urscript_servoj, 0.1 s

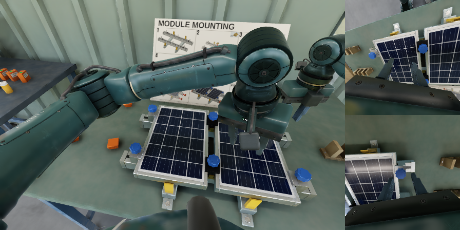R joints 77 46 -66 83 78 -104 -155, 527 -296 160, -1 -2 -100, 15 -99 1, 46. L joints 82 -1 -70 100 78 -99 69, 353 -120 217, 9 -22 -97, 47 87 -16, 47. Torso joints 395. Base. Head 8 43. Camera 111 12 508, 72 11 -68, 15 -99 0
servoj([1.3374, 0.8023, -1.1515, 1.4456, 1.3672, -1.8145, -2.7062]) # right
rq_move(149) # right
servoj([1.4311, -0.0130, -1.2262, 1.7496, 1.3680, -1.7250, 1.2089]) # left
rq_move(147) # left
set_torso([0.395])
set_base([0.000, 0.000, 0.0000])
set_head([0.1478, 0.7496])

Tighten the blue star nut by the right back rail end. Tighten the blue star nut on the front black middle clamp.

servoj([1.3371, 0.8019, -1.1516, 1.4459, 1.3671, -1.8160, -2.7028]) # right
rq_move(150) # right
servoj([1.4653, 0.0157, -1.2772, 1.7412, 1.4324, -1.7341, 1.6987]) # left
